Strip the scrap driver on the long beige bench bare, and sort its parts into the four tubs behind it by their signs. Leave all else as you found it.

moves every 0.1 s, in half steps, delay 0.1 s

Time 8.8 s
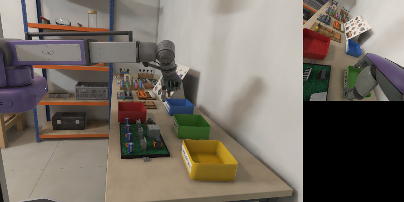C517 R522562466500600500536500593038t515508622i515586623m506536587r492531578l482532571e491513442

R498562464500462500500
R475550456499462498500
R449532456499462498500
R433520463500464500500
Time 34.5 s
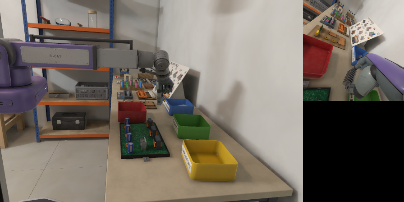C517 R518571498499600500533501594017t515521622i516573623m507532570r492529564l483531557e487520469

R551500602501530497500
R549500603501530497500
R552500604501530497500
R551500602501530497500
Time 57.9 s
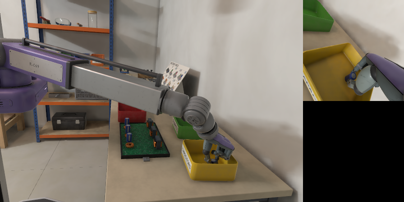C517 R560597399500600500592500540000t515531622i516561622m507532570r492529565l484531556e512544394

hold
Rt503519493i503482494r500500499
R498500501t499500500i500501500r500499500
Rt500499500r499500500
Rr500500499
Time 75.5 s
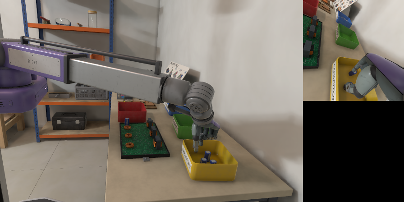C517 R543583409501600500549500587016t515522622i515573623m507534579r492530574l483531565e509532393

R419484583501468502500t500501500i500499500m500502507r500501503l500501505
R420492585501468502500m500501503r499501503
R420498585501468502500m500501502l500501502
R419498583501468502500
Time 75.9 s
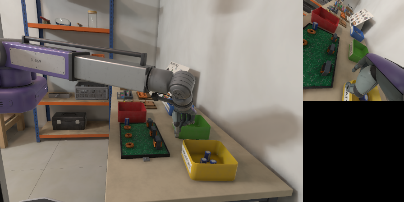C517 R528581425501600500530500595016t515523622i515572623m507536586r491531577l482532569e501530404

R418498584501468502500
R418500585500468500500
R418500585501468502500
R418500585501468502500
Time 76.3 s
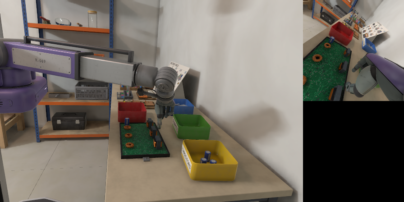C517 R509581444501600499505501600016t515523622i515572623m507536586r491531578l481532570e487529423

R420500585501468502500
R419500583501468502500
R418500584501468502500
R419500583503470501500
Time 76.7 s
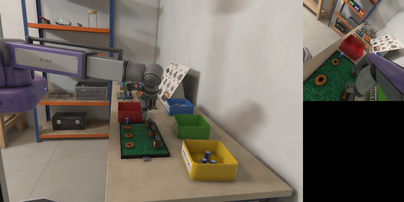C517 R492581462501600499481501598016t515523622i515572623m507536586r491531578l481532570e476529440

R422506584503470501500
R426518578501470502500
R447546556501476502500
R471568529503484501500
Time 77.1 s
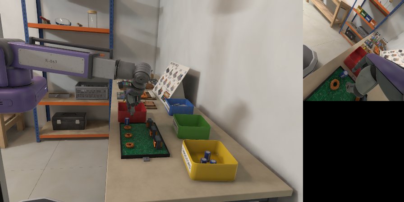C517 R479584477500600499463501593016t515523622i515572623m507536586r491531578l481532570e468531452

R487562512503492501500
R494542502500496500500
R500520500
hold
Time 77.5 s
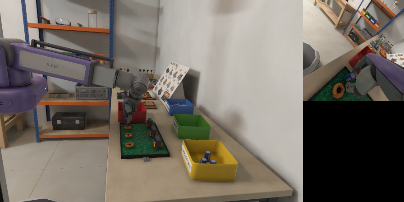C517 R476596479500600500458500591016t515523622i515572623m507536586r491531578l481532570e466541456

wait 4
R499498498
hold
R499500498
R499500498
hold
Rt500502500i500498500
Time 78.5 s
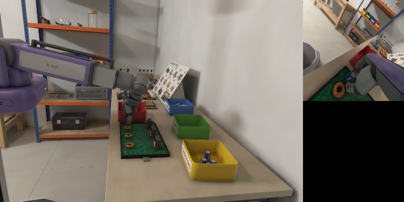C517 R476596479500600500458500591016t515523622i515572623m507536586r491531578l481532570e467541456

Rt500505500i500495500
Rt500505500i500495500
Rt500505500i500494500
Rt500505500i501494499
Rt500505500i501495499
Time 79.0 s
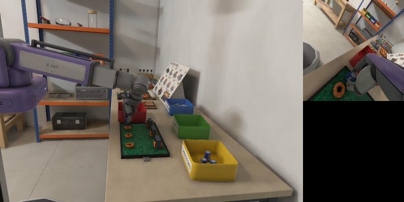C517 R476596479500600500458500591008t515528622i515567623m507536586r491531578l481532570e467541456

Rt500505500i500502500
Rt500505498i500498500
Rt502518493i502483496m500499497r500499496l501500498
Rt504530485i505469489m500498496l502499496
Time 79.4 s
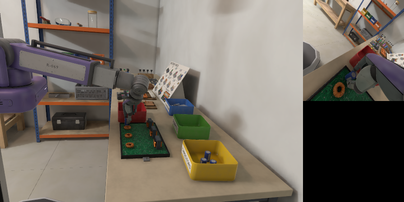C517 R477596479500600500458500591004t515532622i515565623m507536586r491531578l481532570e467541456

Rt505534482i507466486m500498496r501499496
R499494498t505534482i507466486m500498496r501499496l502500496
R497490499m500498496r500499496l502500496
R497488499m500499496r500499496l501499496
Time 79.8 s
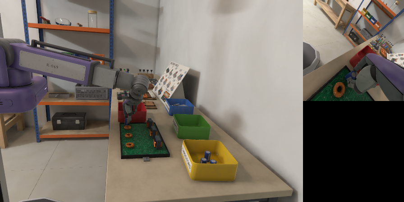C517 R477596479500600500458500591000t515534622i516563622m507534582r492530574l483531566e467541456

R499482498t505534481m500499496r500499496l501499496
R501476497500502500500m500499496r500499496l500499496
R505466496500504500500i507465485m500499496r500499496
R519450479500510500500t505533482m500499496r500499496l500500498
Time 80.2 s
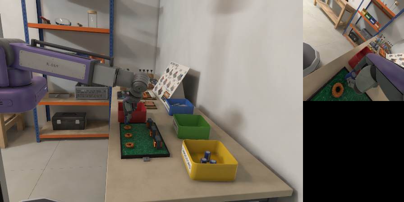C517 R477593479500600500458500591000t515534621i515564622m507533577r492529570l484530560e467539456

R538438461500516500500m500499496r500500496l500501498
R559446443500522500500
R571464432500526500500m500500497r500500497
R577478425500526500500
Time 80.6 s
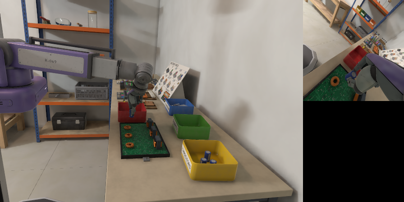C517 R486581470500600500471500596000t515534621i516564622m507531572r492529565l483531557e474529445

R579488424500526500500
R579494424500526500500
R579498424499526498500
R578500422499528498500
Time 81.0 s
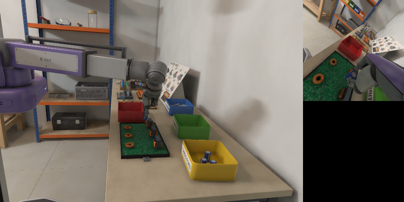C517 R501579456499600500487500599000t515534621i516564622m507532571r492528565l483531556e484527433

R579500424499528498500
R579498424499526498500
R579498424499526498500
R577500425499526498500
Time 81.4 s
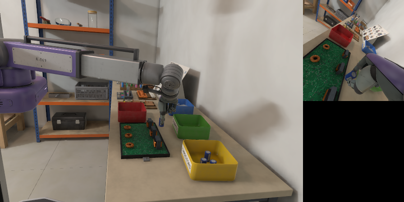C517 R518578440500600500507500600000t515534621i516564622m507532571r492528565l483531556e496527418

R577500425499526498500
R579500424497528499500
R578504427497528499500
R570524432499526498500
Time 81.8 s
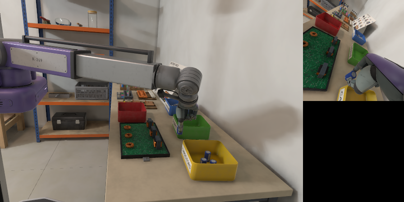C517 R535578424500600500526500596000t515534621i516564622m507532571r492528565l483531556e508527404

R559548443499522498500
R538568465499518498500
R517576484499514498500
R503562497
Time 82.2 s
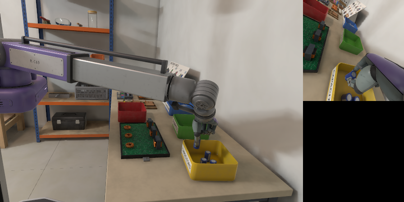C517 R548588412500600500542500591000t515534621i516564622m507532571r492528565l483531556e516535394

R498540501
R498516501
Rt504533483m500501499r500501498
hold
